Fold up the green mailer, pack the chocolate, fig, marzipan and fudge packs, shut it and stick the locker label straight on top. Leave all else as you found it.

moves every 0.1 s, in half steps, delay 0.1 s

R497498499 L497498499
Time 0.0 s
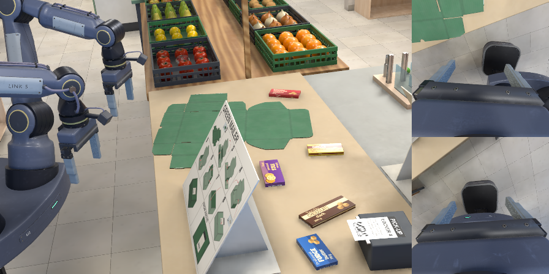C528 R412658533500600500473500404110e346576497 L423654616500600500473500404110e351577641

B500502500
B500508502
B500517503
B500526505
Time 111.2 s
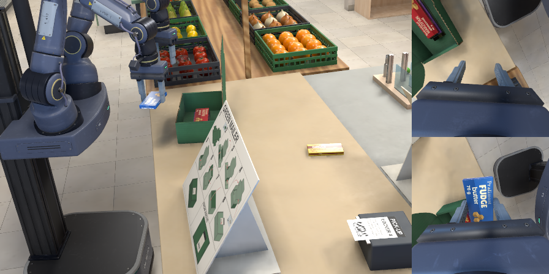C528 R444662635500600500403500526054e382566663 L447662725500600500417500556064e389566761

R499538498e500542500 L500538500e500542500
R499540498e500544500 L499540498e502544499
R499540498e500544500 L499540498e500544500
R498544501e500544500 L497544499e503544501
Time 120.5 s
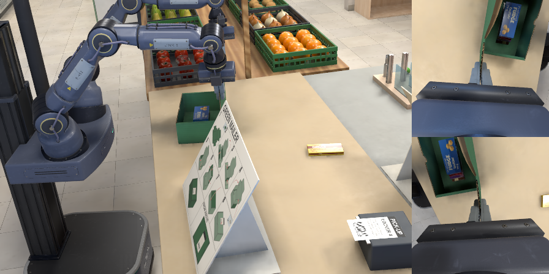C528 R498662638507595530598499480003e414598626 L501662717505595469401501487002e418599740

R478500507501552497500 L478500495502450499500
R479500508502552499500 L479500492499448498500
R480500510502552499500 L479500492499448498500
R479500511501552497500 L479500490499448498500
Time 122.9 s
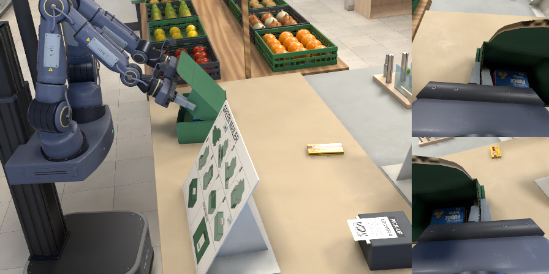C528 R475675650586550496494502400003e377585662 L477675707586551497498497400002e376587698

L494508502e510512479
R494500502 L498502501e502504496
R491496501 Le501500502
R476486499502500503497
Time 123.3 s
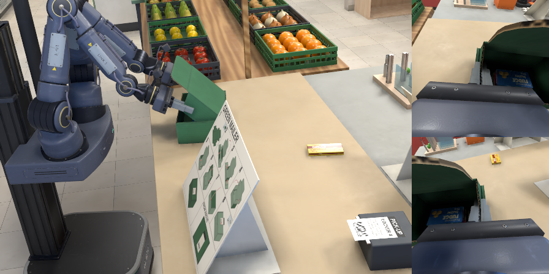C528 R474677650589545495494502400005e378586664 L477677708589545497498498400002e378589696

R447464495504498507496
R441452485510496515494
R467452467518494531495
R497456447524494546497
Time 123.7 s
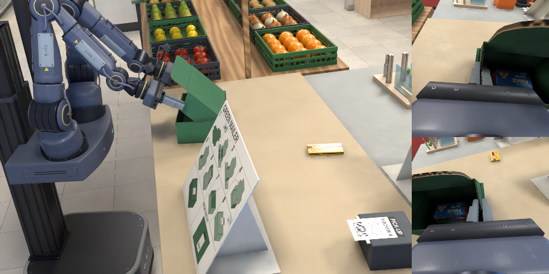C528 R465670648585553500496507400004e362579645 L476677706589545495495497400003e378588698

R517462449527492554496
R527466468524490556495
R538474493518488550500e568506495
R544480513517486549500e592508544
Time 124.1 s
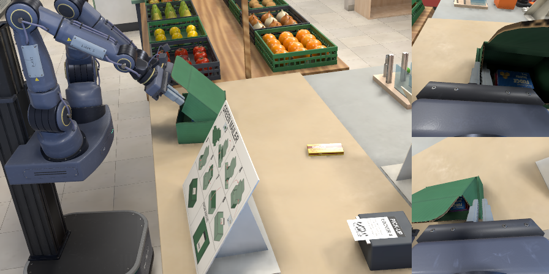C528 R469663640559579516496523403000e368579626 L476677707589545497498498400002e378589696

R549492536517486549500e615520555
R551500546517486549500e629534551
R540520562513488539500e609540549
R526542578508492523497e576534549
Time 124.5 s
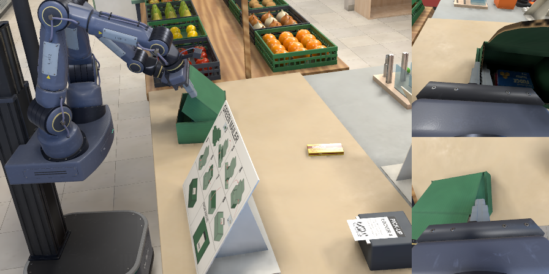C528 R480662647526592531496533406009e392585637 L476677707589545497498498400002e377589696

R511538566504496510497
R500518533
hold
hold
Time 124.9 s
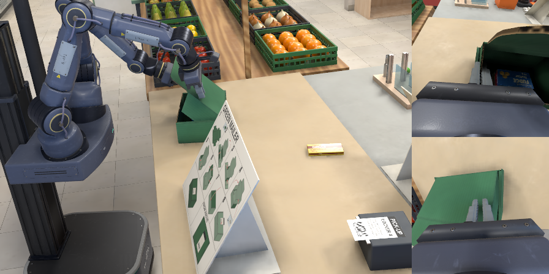C528 R483667656519593533496534406003e397588642 L476678708589545498499497400002e378589696

R496504505500500500497
hold
hold
hold
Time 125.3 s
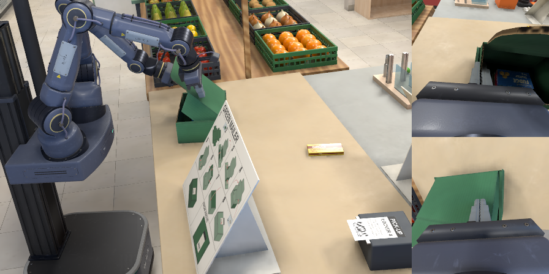C528 R483667657519593533497534406000e397588642 L476677708589546498499497400002e378589696

R490506504500502500500 L500496496502502499518
R485508502 L498494497
L495494496
L489490498
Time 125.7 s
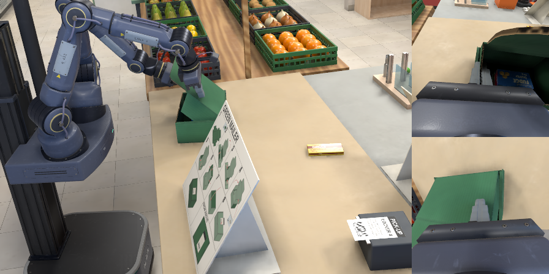C528 R481668657519593533496534406000e396587642 L476677708589545497498497400012e378589696

L465480501
L443468508501502502500
L443464526510508505500
L460466549520514509500
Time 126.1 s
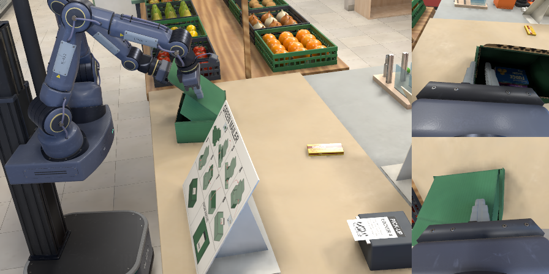C528 R481668657519593533496534406000e396587642 L468672709589546496496499400020e366584703

L472470565526516512500
R496502500500502500500 L478468566532520513540
R486514500 L479458542547532515540
R475526502 L477446517562544515540
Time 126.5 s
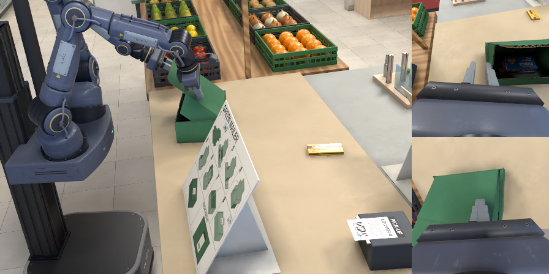C528 R481669657519593533495534406000e396587642 L462666721583555495481519404021e355579725

R471536502 L476438496568550514540
R472538501 L477434486570552513537e453510572
R477538501 L482434464567554509500e469508536
R483532499 L484436441565556506500e482504505
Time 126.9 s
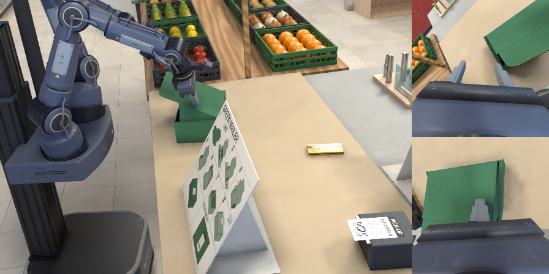C528 R476676658519593533495534406000e395586641 L458653720575566495447555436079e345580740

R494504499 L487440420562554504500e494500483
R511470498 L493448410553548502500e512496481
R536448505497498507500 L502462402540538503500
R560446516492494514500 L512474400527526502500
